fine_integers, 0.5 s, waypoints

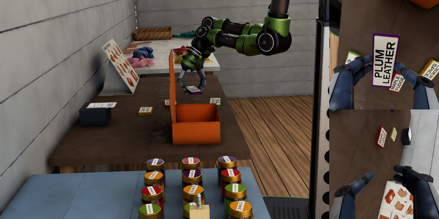R 516 -274 935, 57 57 -59, 42 42 81, 42, tips 0 -30 145, 12 29 147, -12 29 147. L 462 20 884, -1 2 -100, 91 42 0, 45, tips 0 30 145, 12 -32 147, -12 -32 147. Base. Camera 167 1892 1326, 21 -94 -27, -98 -21 -5
51640,-27382,93540,9659,23375,11815,4173,0,-2989,14538,1152,2905,14656,-1151,2885,14659,46166,2018,88398,-16788,-26314,-116,4467,0,2995,14493,1152,-3186,14663,-1152,-3179,14660,0,0,0

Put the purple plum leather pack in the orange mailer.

51635,-27366,93550,9662,23381,11791,4177,0,-2919,14554,1152,2951,14646,-1151,2911,14655,41194,22388,91351,-14828,-27978,-421,3014,0,1524,14155,1152,-2002,14374,-1151,-1938,14433,11,-16,-1
